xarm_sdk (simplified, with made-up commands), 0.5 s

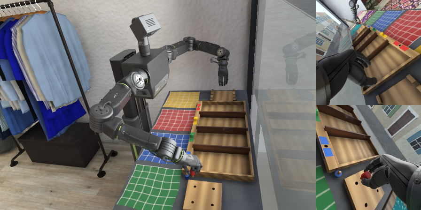R 438 -438 106, 0 -1 -100, 77 64 0, 16, tips 13 25 104, 20 54 105, 5 54 105, -8 35 50, -18 35 45. L 413 308 172, 0 0 -100, -17 99 0, 39, tips 12 -14 104, 18 -65 105, 3 -65 105, -10 -66 102, -23 -67 92. Base. Camera 692 -1072 844, -43 75 -49, 90 42 -15
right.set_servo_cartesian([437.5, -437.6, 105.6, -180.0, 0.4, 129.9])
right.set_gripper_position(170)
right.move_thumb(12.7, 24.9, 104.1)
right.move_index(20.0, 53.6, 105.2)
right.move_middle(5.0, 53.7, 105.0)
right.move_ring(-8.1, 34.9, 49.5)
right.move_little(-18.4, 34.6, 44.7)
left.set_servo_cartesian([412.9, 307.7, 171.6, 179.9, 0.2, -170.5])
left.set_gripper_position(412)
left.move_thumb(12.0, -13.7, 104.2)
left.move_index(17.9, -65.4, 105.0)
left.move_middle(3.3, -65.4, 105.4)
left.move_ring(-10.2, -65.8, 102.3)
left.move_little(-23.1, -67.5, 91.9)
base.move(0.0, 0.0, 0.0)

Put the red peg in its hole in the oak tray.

right.set_servo_cartesian([418.3, -359.6, 105.2, -179.9, 0.2, 136.4])
right.set_gripper_position(12)
right.move_thumb(13.1, 31.7, 102.3)
right.move_index(19.0, 49.5, 104.2)
right.move_middle(4.9, 50.6, 103.9)
right.move_ring(-8.1, 35.8, 48.3)
right.move_little(-18.2, 34.7, 44.6)
left.set_servo_cartesian([413.1, 307.5, 171.6, 179.9, 0.2, -170.5])
left.set_gripper_position(410)
left.move_thumb(12.1, -13.5, 104.2)
left.move_index(17.9, -65.6, 105.0)
left.move_middle(3.4, -64.9, 105.3)
left.move_ring(-10.1, -65.3, 102.3)
left.move_little(-23.2, -67.6, 91.9)
